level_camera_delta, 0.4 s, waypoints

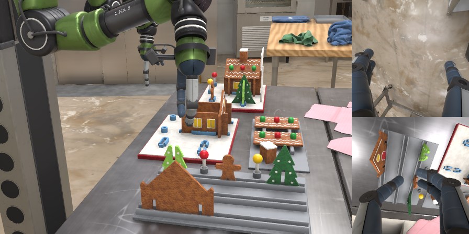R 15 270 749, -6 100 6, -8 -6 99, 24, tips 0 -21 145, 12 19 147, -12 20 147. L -112 423 1719, 15 92 36, -35 39 -85, 126, tips 0 75 145, 12 -74 147, -12 -74 147. Base. Camera 1334, -1 35 94, 100 3 0

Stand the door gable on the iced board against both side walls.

R472532410498537494500t500500500i500500500m500500500 L500500500500500500500 B500500500
